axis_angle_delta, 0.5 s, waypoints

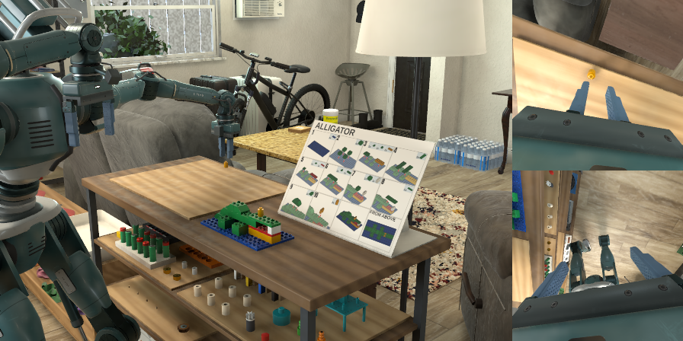R 331 -120 327, 0 0 -100, 0 -100 0, 110. L 223 762 65, -1 0 -100, 93 -37 0, 31. Base. Camera 1149 -1120 590, -38 88 -27, 92 39 -1

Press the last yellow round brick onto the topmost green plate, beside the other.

right position: 0.0 0.0 0.0
left position: -0.7 1.2 -1.0; rotation: 0.96 0.28 -0.04 0.3
base: 0.0 0.0 0.0
